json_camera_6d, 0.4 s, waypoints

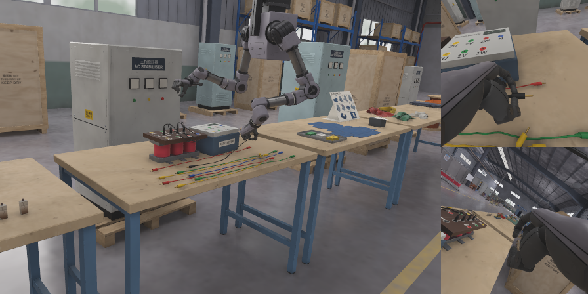R -265 -323 2184, -32 89 -32, -38 -43 -82, 10, tips 15 29 108, 22 64 109, 5 44 75, -11 41 66, -27 38 59. L 175 -39 2031, 24 78 58, 87 8 -48, 1, tips 15 -34 108, 22 -55 109, 5 -45 63, -12 -42 56, -28 -40 51. Base. Camera 552, 7 -96 -26
{"right": {"position": [-0.265, -0.323, 2.184], "rotation": [0.866, 0.141, -0.479, -0.382, -0.432, -0.817], "gripper": 0.010, "thumb": [0.015, 0.029, 0.108], "index": [0.022, 0.064, 0.109], "middle": [0.005, 0.044, 0.075], "ring": [-0.011, 0.041, 0.066], "little": [-0.027, 0.038, 0.059]}, "left": {"position": [0.175, -0.039, 2.031], "rotation": [0.422, -0.617, 0.664, 0.875, 0.085, -0.477], "gripper": 0.001, "thumb": [0.015, -0.034, 0.108], "index": [0.022, -0.055, 0.109], "middle": [0.005, -0.045, 0.063], "ring": [-0.012, -0.042, 0.056], "little": [-0.028, -0.040, 0.051]}, "base": [0.000, 0.000, 0.000]}

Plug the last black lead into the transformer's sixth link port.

{"right": {"position": [-0.265, -0.323, 2.183], "rotation": [0.866, 0.141, -0.479, -0.382, -0.432, -0.817], "gripper": 0.011, "thumb": [0.015, 0.029, 0.108], "index": [0.023, 0.064, 0.109], "middle": [0.005, 0.043, 0.075], "ring": [-0.012, 0.041, 0.067], "little": [-0.027, 0.038, 0.059]}, "left": {"position": [0.119, -0.085, 1.956], "rotation": [0.516, -0.488, 0.704, 0.849, 0.183, -0.496], "gripper": 0.001, "thumb": [0.017, -0.042, 0.104], "index": [0.022, -0.047, 0.105], "middle": [0.005, -0.045, 0.063], "ring": [-0.012, -0.043, 0.056], "little": [-0.027, -0.040, 0.051]}, "base": [0.000, 0.000, 0.000]}
